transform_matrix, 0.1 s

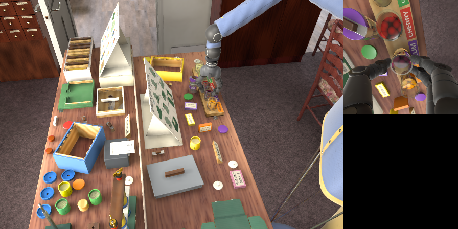R 660 -510 866, 0 -1 -100, -99 -17 0, 43, tips 0 -33 176, 15 33 178, -15 32 178. Base. Camera 380 728 1956, 26 -65 -72, -93 -38 0
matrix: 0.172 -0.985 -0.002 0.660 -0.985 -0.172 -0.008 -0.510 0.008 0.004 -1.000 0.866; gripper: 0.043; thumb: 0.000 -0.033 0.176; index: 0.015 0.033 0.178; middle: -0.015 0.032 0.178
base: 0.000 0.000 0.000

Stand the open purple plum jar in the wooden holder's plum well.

matrix: 0.172 -0.985 -0.002 0.659 -0.985 -0.172 -0.008 -0.510 0.007 0.003 -1.000 0.866; gripper: 0.039; thumb: 0.000 -0.034 0.176; index: 0.015 0.034 0.178; middle: -0.015 0.033 0.178
